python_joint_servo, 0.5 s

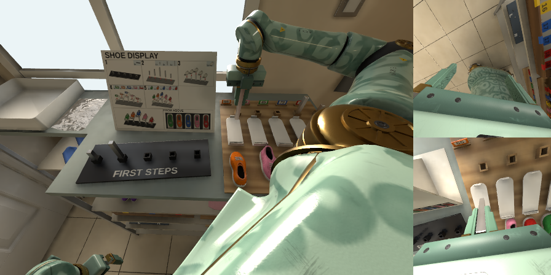R joints 98 98 -81 119 -127 116 32, 351 -484 969, 1 -2 -100, -77 -64 0, 14. L joints 7 -3 -11 106 43 -129 57, 376 166 660, 0 0 -100, 0 -100 0, 110. Torso joints 267. Base. Head -50 49. Camera 146 -60 1298, 42 -50 -76, -76 -65 0
right.servo_j([1.703, 1.716, -1.416, 2.077, -2.213, 2.026, 0.561])
right.gripper.move(0.014)
left.servo_j([0.119, -0.056, -0.194, 1.851, 0.742, -2.255, 0.987])
left.gripper.move(0.110)
torso.move(0.267)
base.move(0.000, 0.000, 0.000)
head.move(-0.866, 0.857)

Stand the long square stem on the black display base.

right.servo_j([1.689, 1.575, -1.379, 2.410, -2.176, 2.040, 1.008])
right.gripper.move(0.000)
